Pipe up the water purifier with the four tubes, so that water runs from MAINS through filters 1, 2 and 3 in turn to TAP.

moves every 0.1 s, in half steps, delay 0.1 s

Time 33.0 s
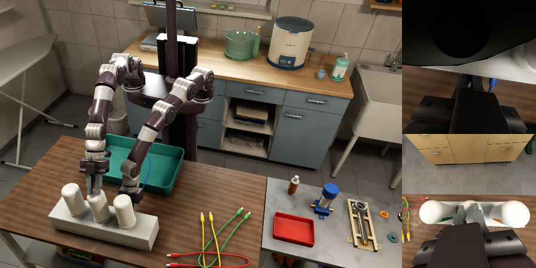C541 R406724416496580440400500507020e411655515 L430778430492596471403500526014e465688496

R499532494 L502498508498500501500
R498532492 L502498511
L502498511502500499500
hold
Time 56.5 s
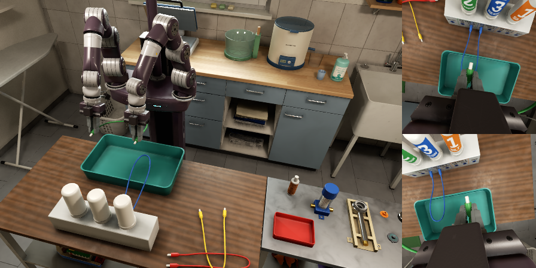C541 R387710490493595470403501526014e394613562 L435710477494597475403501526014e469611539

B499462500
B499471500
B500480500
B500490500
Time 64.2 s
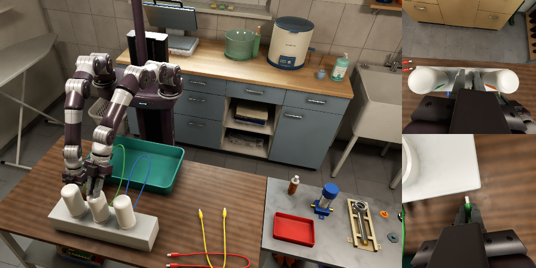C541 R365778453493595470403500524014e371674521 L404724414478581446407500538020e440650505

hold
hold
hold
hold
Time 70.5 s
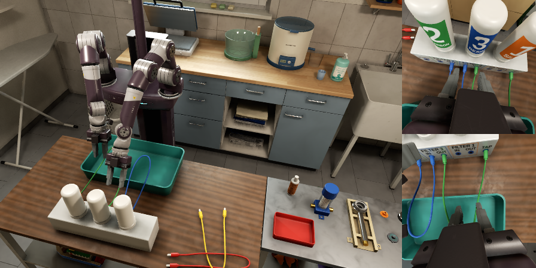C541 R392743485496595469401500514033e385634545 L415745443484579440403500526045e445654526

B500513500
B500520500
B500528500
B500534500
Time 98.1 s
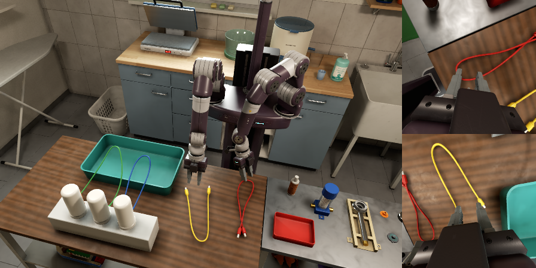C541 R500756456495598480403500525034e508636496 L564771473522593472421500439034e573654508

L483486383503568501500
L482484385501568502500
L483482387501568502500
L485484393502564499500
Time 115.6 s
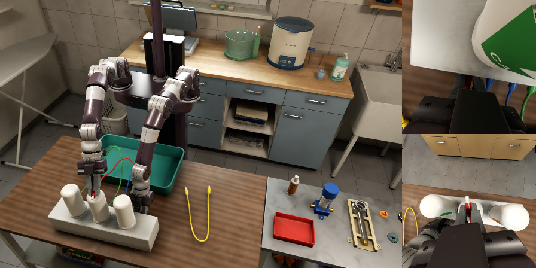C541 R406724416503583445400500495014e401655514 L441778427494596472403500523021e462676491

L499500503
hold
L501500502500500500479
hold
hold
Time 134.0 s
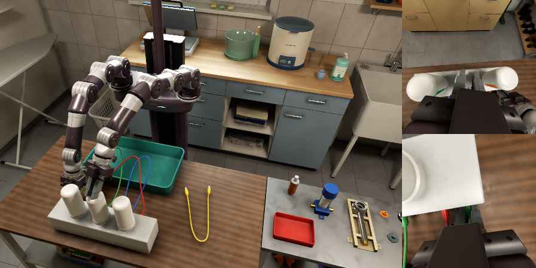C541 R364778446491594466403500526014e380675513 L403724413470579446413501549019e452658500

R498502485496500500500 L502544503
R500502496 L501542502
R504502502 L502542499
R505502504500500500500
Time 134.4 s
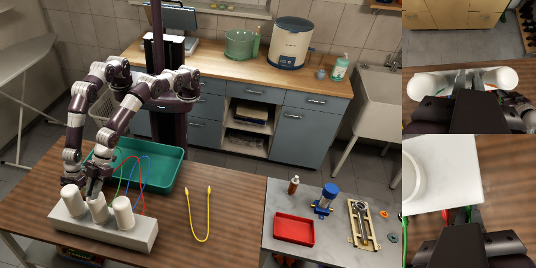C541 R364778446491593464404501526014e380674513 L403724413471580448413501549019e452659500

hold
hold
R505502504502498499516
hold
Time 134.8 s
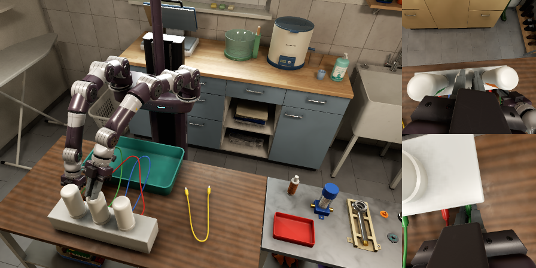C541 R364778447491593465404501526030e380674513 L403724413471581449413500550019e452659500

hold
hold
R499500498 L502536499
R501480506 L502516499
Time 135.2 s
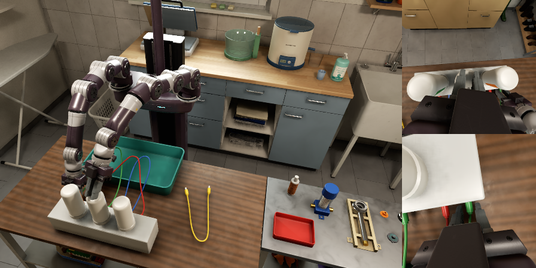C541 R365777448491593465403501526030e380673513 L403724413471581448413500550019e452659500

R506454518 L506494506
R511424531501502502500 L523478540502502499500
R516396539500506500500 L542468580500508500503
R524380549500512500500 L545480599503530498500
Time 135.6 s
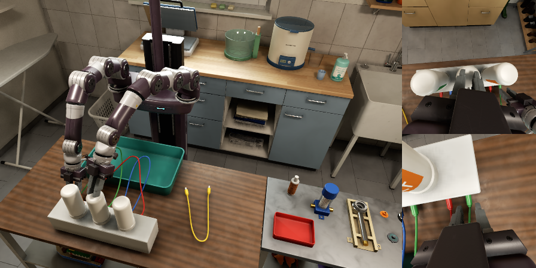C541 R366762452490593465404501528030e382655518 L407721420471582451415500552022e455645505

R533380557503518501500 L538504594508552493500
R549416573504530500500e543412547 L527518575508562493500
R564454595506542499503e552428546 L517522562508568493500
R572480609505546497500 L517522557507568492500
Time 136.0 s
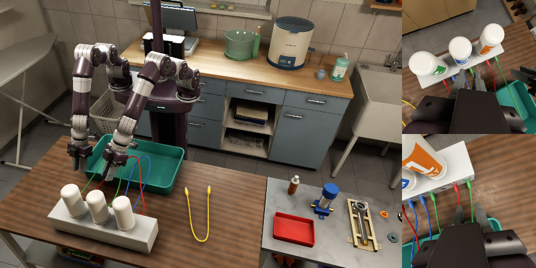C541 R375744466485594468410501544030e388638527 L413723436459585467439501580022e461637508

R577488617505548497500 L520518562507568492504
R574490616503546498500 L520516567505568493500
R568490609503542498500 L522518566502568492500
R551486581503532498500 L522520561501568490500
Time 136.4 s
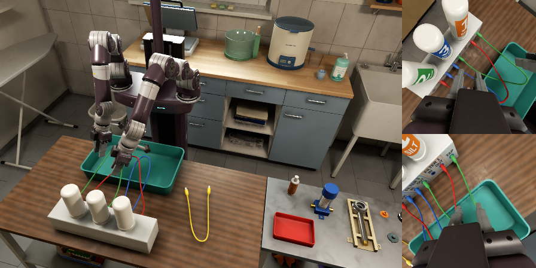C541 R391741490477594477431501572033e400629539 L417727449454589493487501599026e465637506

R532484551503520498500 L522520559501566490503
R515492526503512498500 L522520559498566489500
L525520559497568490500
R500500504 L525518559497568490500
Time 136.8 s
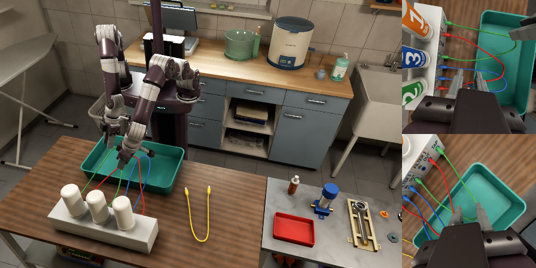C541 R397739499475595482441500581033e405625546 L423732462463592513537501593029e465638506

L525518559495566491503
L526518557495566491500
L527516554493566492500
L528518556492566493500
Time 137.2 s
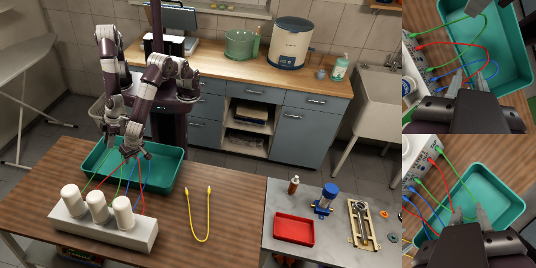C541 R397739499475595482442500581033e406625546 L429736475481595525582501557032e463637508

L525518550493562495500
L520514542495552496500
L514508529496538498503
L507504517497520499500
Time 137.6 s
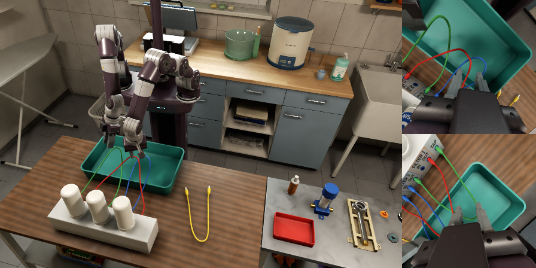C541 R397739499475595482441500581033e406625546 L434740484494597526598501521035e460634512

hold
hold
hold
hold
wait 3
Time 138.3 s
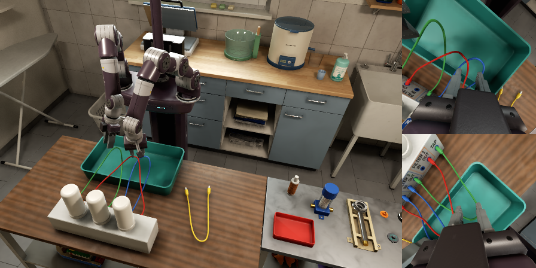C541 R397739499475595482441500581033e406625546 L434740485495597525598500518035e460634512

R501496506 L501496506
R502496508 L502496508
L501496506
hold
hold
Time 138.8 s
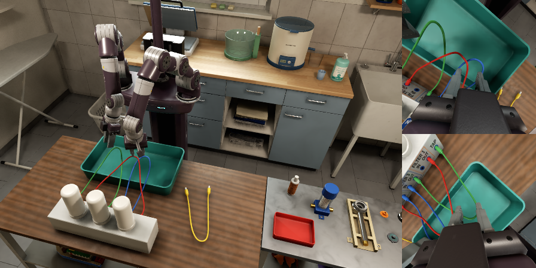C541 R398738500475595482441500581033e406625547 L434739486495597525598501518035e460634513

hold
B500504500
B500513500
B500525499
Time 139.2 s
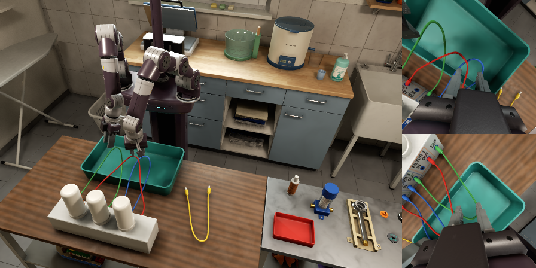C541 R398738500475595482441500581033e406625547 L434739485495597525598500518035e461634513

B500537499
B500547499
B500555499
B500559499
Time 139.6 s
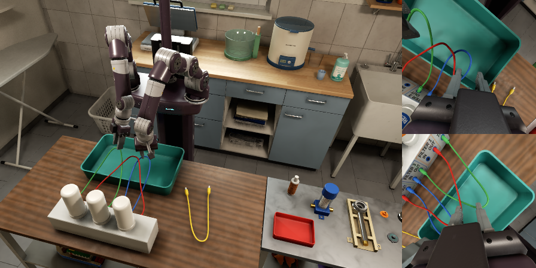C541 R412738496475595482442500581033e421625543 L449739482495597525598500518035e476634509

B500562499
B500563499
B500560499
B500554499
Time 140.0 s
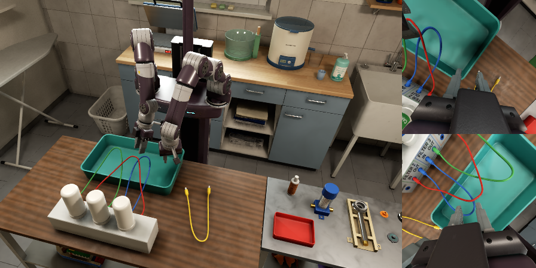C541 R442738489475595482442500581033e453625535 L479739474495597525598500518035e508634500

B500547499
B500538499
B501527499
B501515500
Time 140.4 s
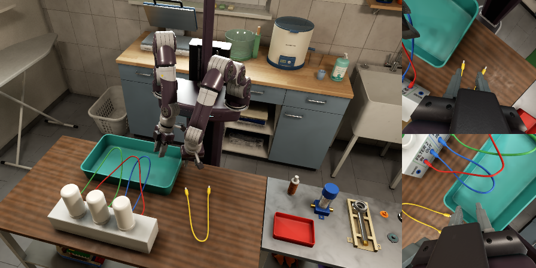C541 R460738484475595482442500582033e468625531 L497739469495597526598501517035e522634497

hold
hold
hold
hold
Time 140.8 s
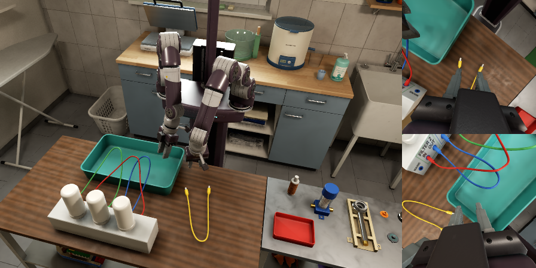C541 R462738483475595482442500582033e471625530 L499739468495597525599500517035e526634495

hold
hold
R501498502
hold
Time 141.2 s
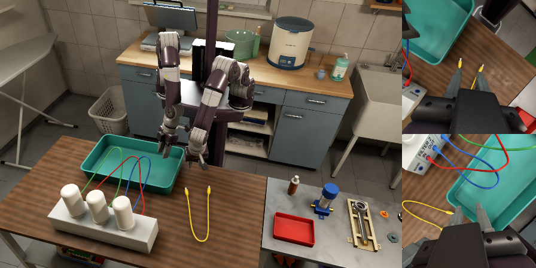C541 R463738483475595482442500582033e471625530 L500739468495597525598501517035e526634495

hold
hold
L496520498
L492542493
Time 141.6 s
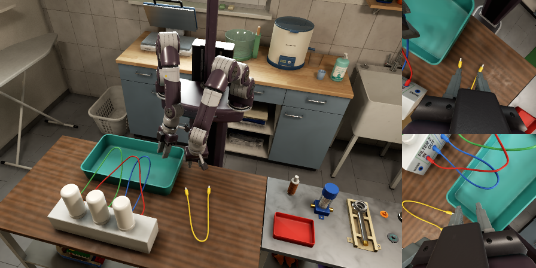C541 R463738483475595482442500582033e471624530 L499740468495597525598501517035e525635494

L487560489497498499500
L484574488
L482578489497498499500
L481578488497498499500
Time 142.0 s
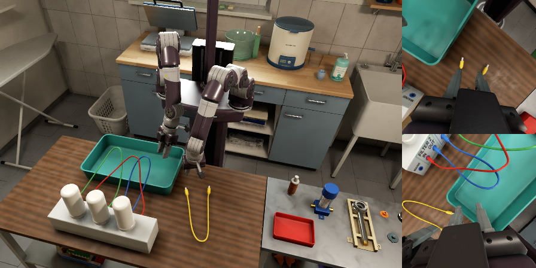C541 R463738483475595482442500582033e471624530 L496752466495597525598500518035e521643490

L483578487496498500500
L484578488496496500500
L487574494
L489572502
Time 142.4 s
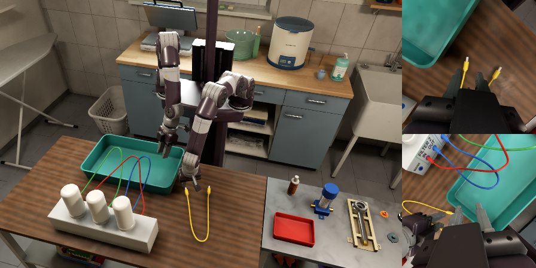C541 R463738483475595482442500582033e471624530 L492772463496597523598499520035e516662484

L492562507
L497552511
L499534510
L500516504498500501465
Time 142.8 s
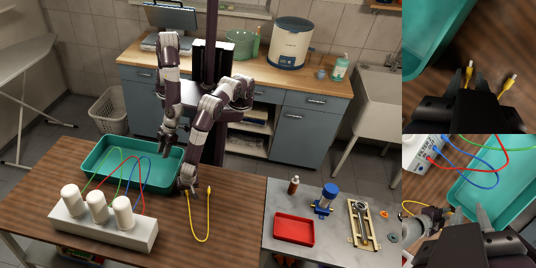C541 R463738483475595482442500582033e471624530 L491785464496597523598499520035e513672483

L501502502
hold
hold
L501496502
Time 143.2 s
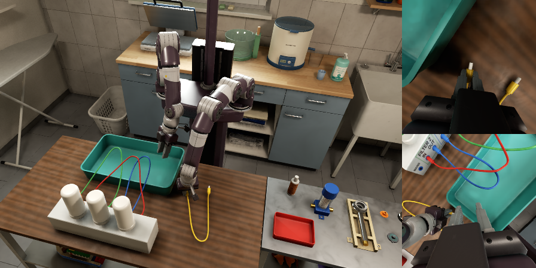C541 R463738483475595482442500582033e471624530 L491786464495597522598500520014e513672483

L501480502
L501458502
L503436501500496500500
L507420500500492500500
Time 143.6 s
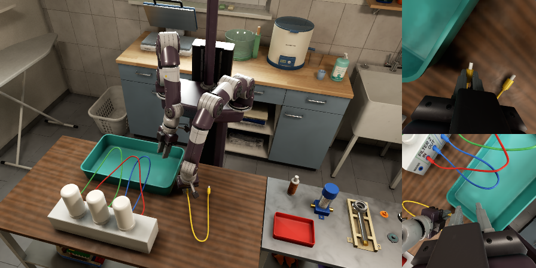C541 R463738483475595482442500582033e471624530 L491778464495597522598500522014e514664484

L518404499501482502500
L526394497502474503500
L530390496503468505500
L534386494501466506500
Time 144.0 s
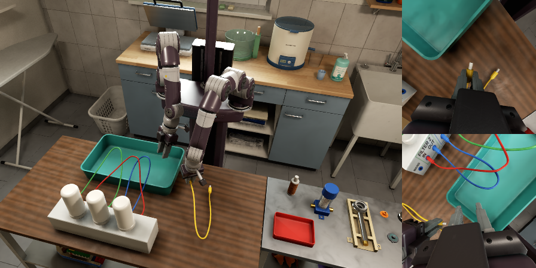C541 R463738483475595482442500582033e471624530 L496756463488597520592503539014e523645489

L534386494500464504500
L534388494502460503500
L535386493506454506500
L537388492507448508500
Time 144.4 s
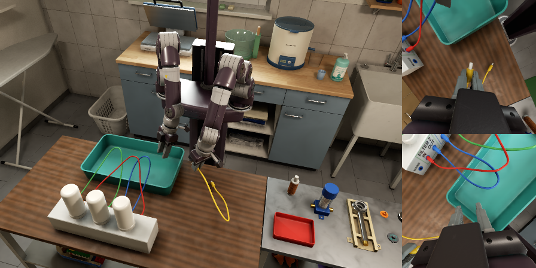C541 R463738483475595482442500582033e471624530 L502734461479596516578507562014e532631496

L537392492508442509500
L537396492510436510500
L536404491511434512500
L534412492508436514500
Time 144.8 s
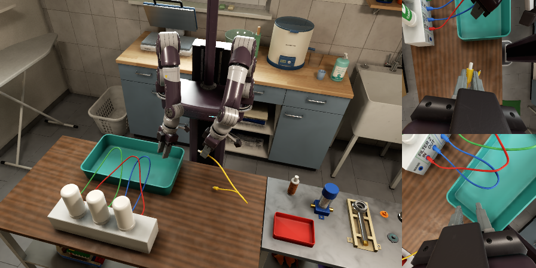C541 R463738483475595482442500582033e471624530 L510711459466594509542507591014e544618507

L533416490506436515500
L533418490506436515500
L534418487504436514500
L534418487500436516500
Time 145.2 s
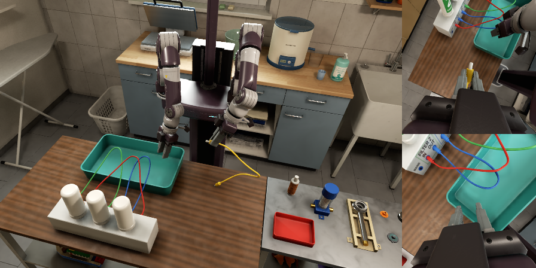C541 R463738483475595482442500582033e471625530 L519690456454588490486504599014e553609523

L535418489497438515500
L539418487496438514500
L540418486495436515500
L539418487492436514500
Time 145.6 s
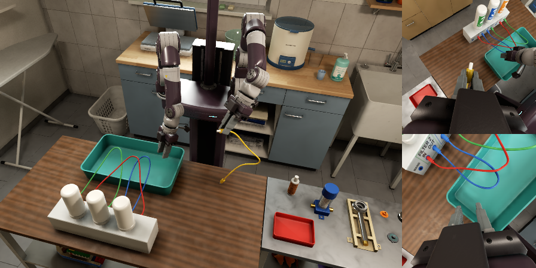C541 R463738483475595482442500582033e471625530 L528672452454581464441502580014e556605539

L540418489491438512500
L541418488490438510500
L540426489489442509500
L533436490490450506500
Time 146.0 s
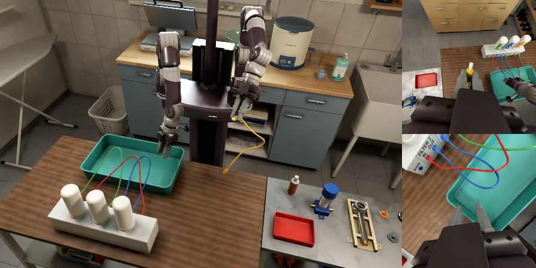C541 R463738483475595482442500582033e471625530 L536657449468575443413500550014e556605549

L525450495491462505500
L517466497495474503500
L509484499
hold
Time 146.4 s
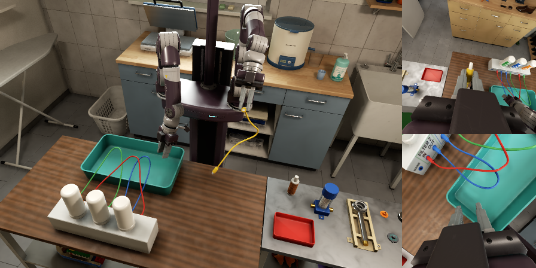C541 R463738483475595482442500582033e471625530 L541648448481571432404499526014e557605556

hold
hold
L499498503
hold
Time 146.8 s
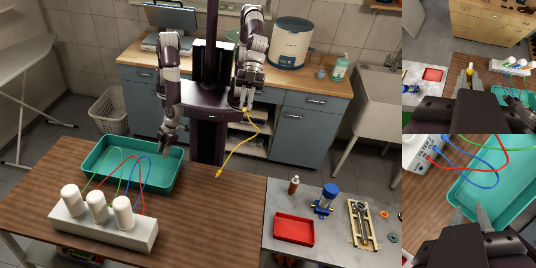C541 R463738483475595482442500582033e471625530 L541648447481571432403499526014e557605556

hold
L498498504
hold
hold
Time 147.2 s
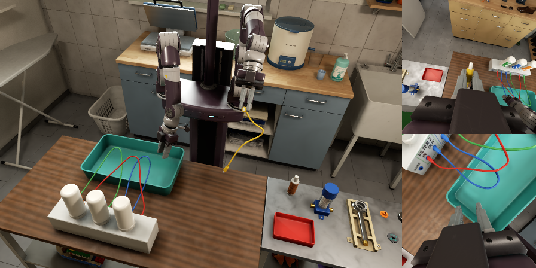C541 R463738483475595482442500582033e471625530 L541648448481571432403499526014e557605556

hold
hold
hold
hold
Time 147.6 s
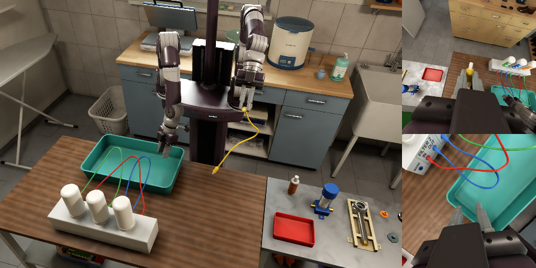C541 R463738483475595482442500582033e471625530 L540648448481571432404499526014e557605556

hold
hold
hold
hold
